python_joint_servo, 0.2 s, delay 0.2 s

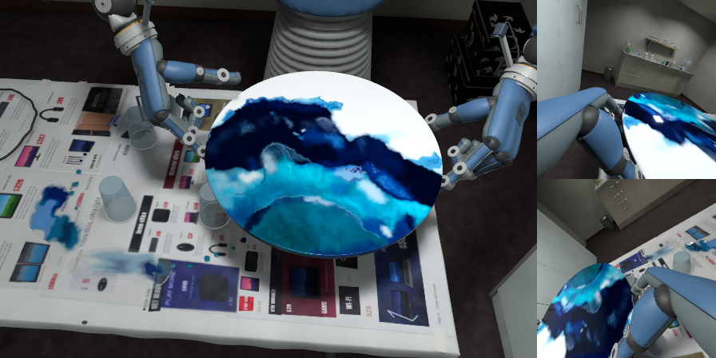R joints 118 11 -12 90 -92 45 136, 755 -253 917, -6 86 -51, 84 -23 -49, 111, tips 26 -18 196, 27 169 197, 10 70 120, -19 65 107. L joints 111 21 6 88 -73 37 81, 800 216 875, 7 -74 -67, -100 -10 1, 102, tips 27 15 197, 27 -155 200, 10 -70 120, -18 -64 107. Torso joints 297. Camera 1471 -95 1651, -60 -4 -80, -7 100 1
right.servo_j([2.060, 0.189, -0.205, 1.576, -1.600, 0.788, 2.373])
right.gripper.move(0.111)
right.move_thumb(0.026, -0.018, 0.196)
right.move_index(0.027, 0.169, 0.197)
right.move_middle(0.010, 0.070, 0.120)
right.move_ring(-0.019, 0.065, 0.107)
left.servo_j([1.940, 0.362, 0.096, 1.537, -1.267, 0.645, 1.418])
left.gripper.move(0.102)
left.move_thumb(0.027, 0.015, 0.197)
left.move_index(0.027, -0.155, 0.200)
left.move_middle(0.010, -0.070, 0.120)
left.move_ring(-0.018, -0.064, 0.107)
torso.move(0.297)

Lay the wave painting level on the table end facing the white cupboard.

right.servo_j([2.034, 0.098, -0.109, 1.549, -1.549, 0.742, 2.361])
right.gripper.move(0.106)
right.move_thumb(0.026, -0.017, 0.196)
right.move_index(0.031, 0.159, 0.200)
right.move_ring(-0.018, 0.064, 0.107)
left.servo_j([1.932, 0.440, 0.021, 1.470, -1.420, 0.710, 1.539])
left.gripper.move(0.104)
left.move_thumb(0.031, 0.017, 0.196)
left.move_index(0.031, -0.156, 0.201)
left.move_middle(0.011, -0.070, 0.120)
torso.move(0.298)
